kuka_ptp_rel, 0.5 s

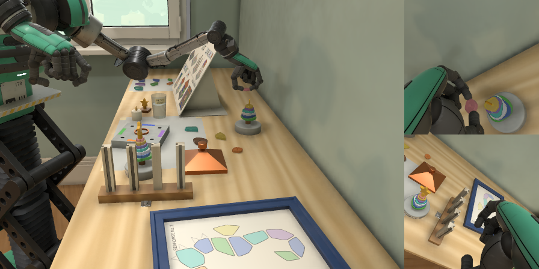R joints 78 70 -54 143 75 -80 46, 367 -141 1072, -1 0 -100, 91 42 -1, 30, tips 16 16 107, 16 78 108, 6 44 74, -10 40 66, -22 39 59. L joints 39 36 -7 86 14 -87 36, 588 443 938, -1 0 -100, -79 -62 0, 10, tips 18 -29 107, 18 -64 108, 6 -44 65, -10 -42 58, -22 -42 53. Torso joints 272. Base. Camera 915 -657 1268, -37 84 -40, 91 41 0

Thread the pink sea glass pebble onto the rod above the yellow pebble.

R: PTP_REL {A1 0.00, A2 0.06, A3 0.04, A4 0.08, A5 0.03, A6 0.01, A7 0.03}
L: PTP_REL {A1 1.17, A2 -1.70, A3 -1.58, A4 -4.23, A5 -1.21, A6 3.02, A7 0.08}
L: GRIP(0.0)
